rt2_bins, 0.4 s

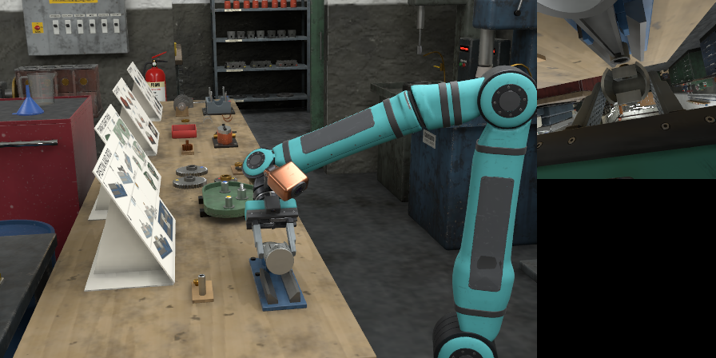R 278 389 86, -70 44 -57, -53 -85 -1, 57. Base. Camera -698 1214 603, 74 -61 -27, -64 -77 -2

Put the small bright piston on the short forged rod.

0 128 128 120 128 128 128 146 128 128 128
